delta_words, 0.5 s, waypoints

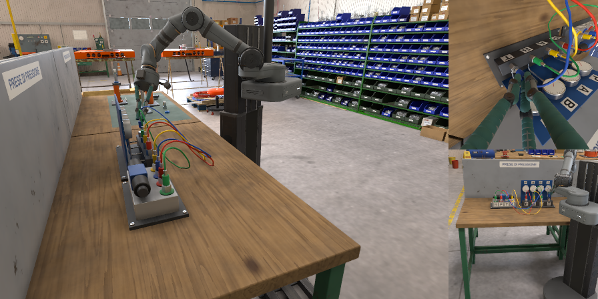R -343 296 1121, -8 82 -57, 81 -28 -52, 11. Base. Camera 432, 0 36 93, 100 1 0

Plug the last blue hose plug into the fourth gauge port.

R down 12 close 5 B500500500
